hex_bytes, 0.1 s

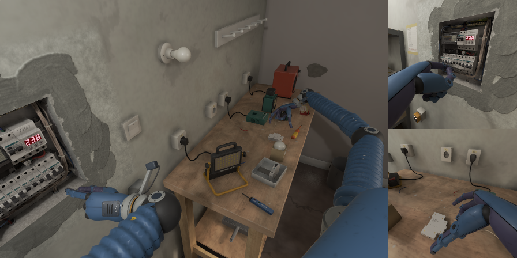R 507 760 1164, -33 77 -54, -85 0 53, 76, tips 15 -21 141, 15 107 142, 7 34 81, -9 32 71. L -288 465 403, -53 53 67, 85 36 39, 0, tips 34 -90 107, 29 -119 142, 6 -31 68, -9 -29 62. Camera 846, -3 55 84, 100 6 0

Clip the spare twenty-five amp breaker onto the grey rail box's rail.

7B48108658078468047457FF80A8218007D1801800800800800800800801801801800800800FFF800800800800800800800800800800800800
